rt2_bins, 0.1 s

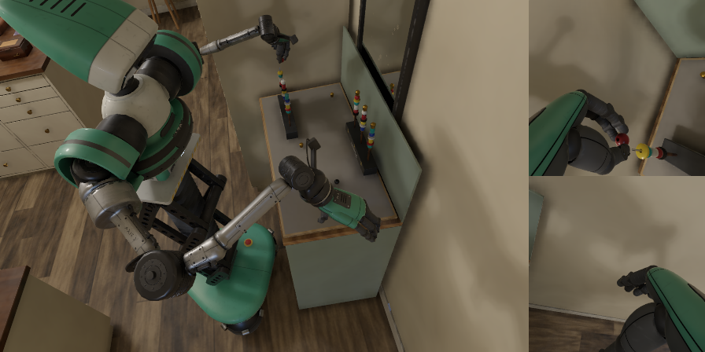R 578 -173 1158, 0 0 -100, 100 0 0, 96, tips 15 -12 123, 21 106 124, 4 106 125, -13 107 122, -28 104 102. L 252 607 1068, -16 5 -99, -27 -96 0, 10, tips 15 -34 124, 25 -59 126, 7 -59 126, -10 -43 56, -22 -42 51. Base. Camera 580 -575 1865, -25 57 -78, 96 23 -14

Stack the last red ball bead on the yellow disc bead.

0 128 128 128 128 128 128 0 128 128 128 128 128 128 128 128 128 128 128 128 128 128 128 126 127 126 128 128 125 255 128 128 128 128 128 128 128 128 128 128 128 128 128 128 128 128 128 128
